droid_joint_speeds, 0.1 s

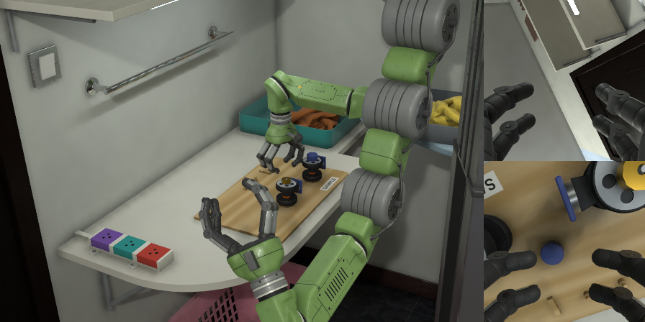R joints 17 -24 40 80 141 118 79, 387 -288 834, 0 1 -100, 72 70 1, 48, tips 19 -31 130, 18 33 132, -18 31 130, -18 -31 131. L joints 60 28 -11 56 -115 159 -26, 409 450 1154, 43 -53 73, 89 11 -45, 61, tips 19 39 147, 18 -39 147, -18 -39 147, -18 39 147. Torso joints 809. Base. Camera 233 1407 1697, 14 -89 -44, -99 -14 -4

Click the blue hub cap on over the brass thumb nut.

[0.11, 0.20, -0.17, -0.26, 0.17, -0.33, -0.58, 0.62, 0.000, 0.000, 0.000, 0.000, 0.000, 0.000, 0.000, 0.000, 0.000, 0.000, 0.000, 0.000, 0.00, 0.00, 0.00, 0.00, 0.00, 0.00, 0.00, 0.51, 0.000, 0.000, 0.000, 0.000, 0.000, 0.000, 0.000, 0.000, 0.000, 0.000, 0.000, 0.000, 0.000, 0.000, 0.000, 0.00]
